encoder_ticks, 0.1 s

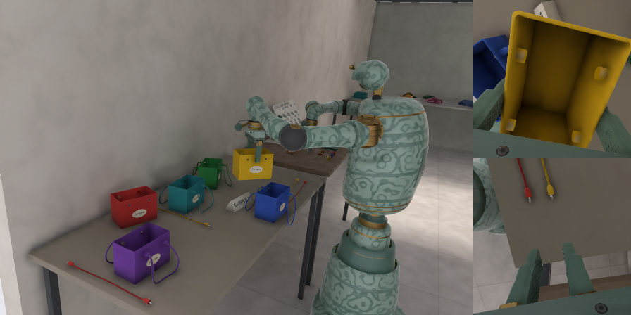R joints 91 52 -85 125 -122 100 130, 399 -168 161, 0 16 -99, 100 4 0, 26. L joints 95 57 -77 101 -134 126 45, 491 312 223, -1 1 -100, 72 -70 -1, 89. Torso joints 303. Base. Camera -103 1630 688, 43 -85 -31, -88 -47 6
3085,2636,1081,3473,658,3188,3528,26,3133,2692,1171,3197,519,3483,2564,89,303,0,0,2048

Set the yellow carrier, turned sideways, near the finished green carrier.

3085,2637,1082,3473,658,3188,3528,26,3141,2582,1153,3176,521,3471,2523,87,303,0,0,2048
